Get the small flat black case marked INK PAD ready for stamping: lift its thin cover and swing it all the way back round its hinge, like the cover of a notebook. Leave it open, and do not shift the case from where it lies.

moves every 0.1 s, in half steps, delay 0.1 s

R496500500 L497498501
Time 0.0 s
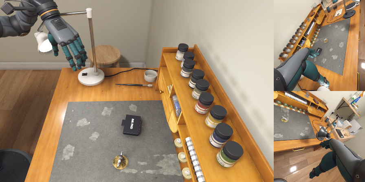C544 R391590292500600500576500435096t515488623i521606624m504606625r487607622l472604602e327533258 L444599383500600500424500565096t515512623i521394624m504394625r487393622l472396602e387592430

Lm500502500
Li498500500m500519499r500511501l500502501
R498498499 Li496500500m500544485r500542494l502524507
L496500498i495500500m501555462r502563467l506554496
Lm502541456r503551448l507561468
Li498500500m502518469l505539455
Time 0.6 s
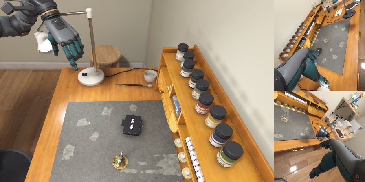C544 R391590292500600500576500435096t515488623i521606624m504606625r487607622l472604602e327533258 L444599383500600500424500565076t515512623i517395624m505447599r488450602l476438606e387592430

Lm501504487l501511465
Lm500501494l500500486
Li500501500m500500496r500499495l500499493
L490500498498502495500t500494501i500506501m500500497
L477504496496504485500t500489501i500511501
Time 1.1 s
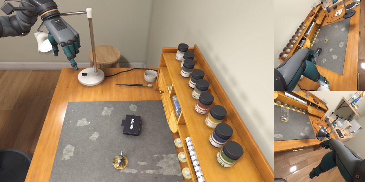C544 R391590292500600500576500435096t515488623i521606624m504606625r487607622l472604602e327533258 L444599383500600500424500565071t515512623i516396624m506457575r490460568l478462561e387592430

L467512490494504475500t500488501i500514498
L462520483490506469500t500489499i499514492
L468534470489506466500t500489493i499508493
L476548456487504466500t500491490i500505492
L490560445485502469500t500497494i500502495
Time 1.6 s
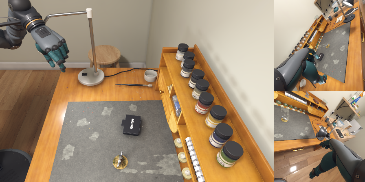C544 R391590292500600500576500435096t515488623i521606624m504606625r487607622l472604602e327533258 L438605377526596491431525568042t515493621i515415618m506457575r490460566l478461559e374608428

L506568434486498474500t499498494
L522570431487494481500t500495498i500504499m500500499r500500499
L537568433487492485500t498498497i500500499r499500500
L553566441488488492500t500500499r499500500
L566560446490484498500i500498500r500500501
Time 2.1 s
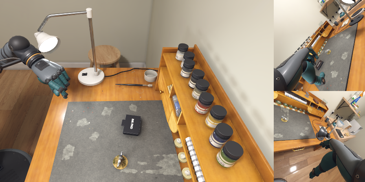C544 R391590292500600500576500435096t515488623i521606624m504606625r487607622l472604602e327533258 L444623359545587481435546560035t514488613i515419613m506456574r490460566l478461559e359625415

L579550457492480503500m500500501r501500500
L588542470493476506500e560528422
L596532486494472508500
L602522502494468513500
L603512520496466514500
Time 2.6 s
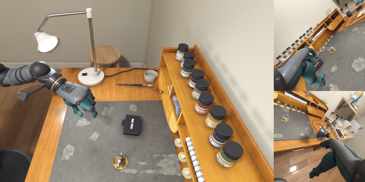C544 R391590292500600500576500435096t515488623i521606624m504606625r487607622l472604602e327533259 L468635351544588485422546541037t515489613i515417613m506457575r491460566l478461559e372633396

L601508535497466512500
L585516541497468507500
L566528539497470503500
L541532530498476499500
L520528518499486497500
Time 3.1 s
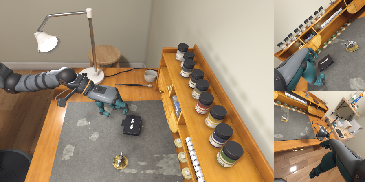C544 R391590292500600500576500435096t515488623i521606624m504606625r487607622l472604602e327533259 L491641359541591493410541516037t515489613i515417613m506457575r491460566l478461559e389629384

L507518510499492497500
L502508505
hold
hold
hold
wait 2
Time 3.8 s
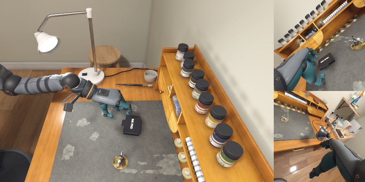C544 R391590292500600500576500435096t515488623i521606624m504606625r487607622l472604602e327533259 L493644360542591495410543511037t515489613i515417613m506457575r491460566l478461559e389630382

L495496502
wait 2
L498500499
L510508493
L523518488500498500500
L525526487
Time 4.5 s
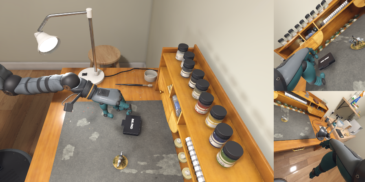C544 R391590292500600500576500435096t515488623i521606624m504606625r487607622l472604602e327533259 L494645360542591495410542511037t515489613i515417613m506457575r491460566l478461559e389629381

L522528486
L518520489
L517510492
L512502497
L510500498
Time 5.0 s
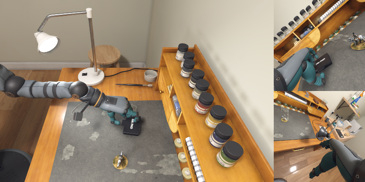C544 R391590292500600500576500435096t515488623i521606624m504606625r487607622l472604602e327533259 L500651357542591495410542510037t515489613i515417613m506457575r491460566l478461559e394627377

L507492499
L503482499499500497500
L500466500499500488500
L500456500498500479500
L510448498496500474500
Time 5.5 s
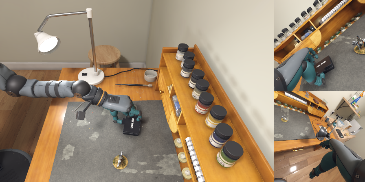C544 R391590292500600500576500435096t515488623i521606624m504606625r487607622l472604602e327533259 L503647357545589495411545510037t515489613i515417613m506457575r491460566l478461559e395626377

L521444496496500474500
L533446495496500474500
L544452496496500474500
L549464494496500474500
L551476494497500472500
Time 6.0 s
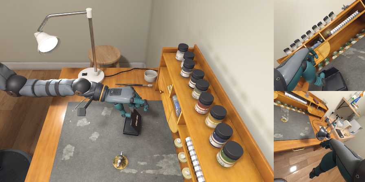C544 R391590292500600500576500435096t515488623i521606624m504606625r487607622l472604602e327533259 L511633356565576492425565509037t515489613i515417613m506457575r491460566l478461559e398624376

L544492496499500473500
L532506497498500475500
L520522496
L510532498
L504534500499500497500
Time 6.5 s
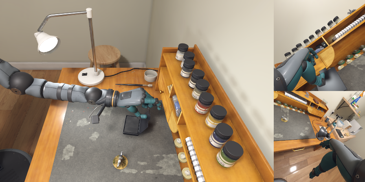C544 R391590292500600500576500435096t515488623i521606624m504606625r487607622l472604602e327533259 L523633354579561491440579507037t515489613i515417613m506457575r491460566l478461559e405617372

L502532501
L498518499
hold
hold
hold
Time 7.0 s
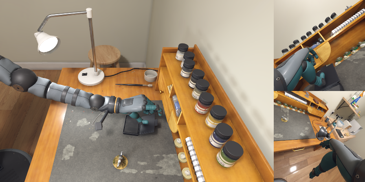C544 R391590292500600500576500435096t515488623i521606624m504606625r487607622l472604602e327533259 L525640354580560490441580507037t515489613i515417613m506457575r491460566l478461559e409612370

hold
hold
L491496500
hold
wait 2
L487482501501500507500t500504506i500495508
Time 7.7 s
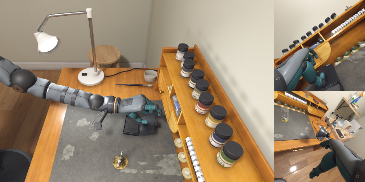C544 R391590292500600500576500435096t515488623i521606624m504606625r487607622l472604602e327533259 L524640354579560490440580507037t515489613i515417613m506457575r491460566l478461559e408613370

L475468502502500514500t500508511i500490512
L463456505504500521500t499514510i500486510
L455446506503500528500t500515505i500489504
L452440505504500530500t503513500i501490499
L450442504504500530500t501508499i501493498
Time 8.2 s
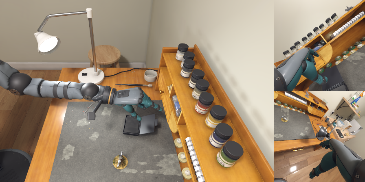C544 R391590292500600500576500435096t515488623i521606624m504606625r487607622l472604602e327533259 L517632355569572492429570508060t514503624i515401626m506457575r491460566l478461559e402621374

L450444504504500530500t500505499
L452444505503500532500
L456448504504500530500
L463454505505500524500
L472466503503500517500
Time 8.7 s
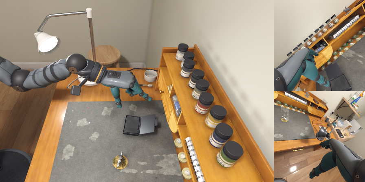C544 R391590292500600500576500435096t515488623i521606624m504606625r487607622l472604602e327533259 L505619356548587494413549510070t515512623i516398625m506457575r491460566l478461559e404618377

L481478503501500512500
L488488501
hold
hold
hold
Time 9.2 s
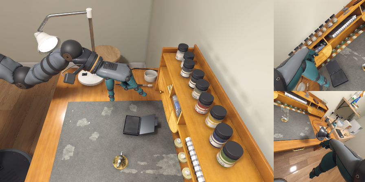C544 R391590292500600500576500435096t515488623i521606624m504606625r487607622l472604602e327533259 L499613357538593496408538511070t515512623i516398625m506457575r491460566l478461559e406615377

hold
L498498499
L501500498
hold
hold
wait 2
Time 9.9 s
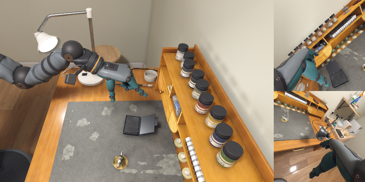C544 R391590292500600500576500435096t515488623i521606624m504606625r487607622l472604602e327533259 L500613357538593496408538511070t515512623i516398625m506457575r491460566l478461559e407615377

hold
L497498501
hold
hold
hold
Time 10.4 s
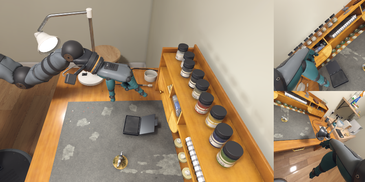C544 R391590292500600500576500435096t515488623i521606624m504606625r487607622l472604602e327533259 L500613357538593496408538511070t515512623i516398625m506457575r491460566l478461559e407615377

done
